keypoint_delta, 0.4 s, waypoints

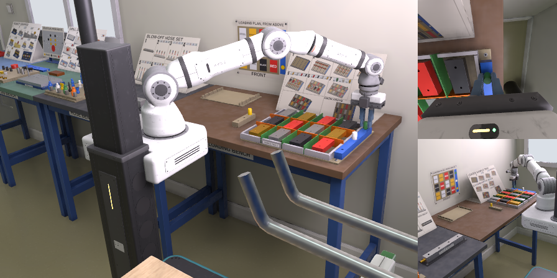R 551 618 1494, 1 100 0, 77 -1 -63, 17. Base. Camera 673, -2 40 92, 100 6 0

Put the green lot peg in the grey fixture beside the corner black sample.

R500506500513500490487501511
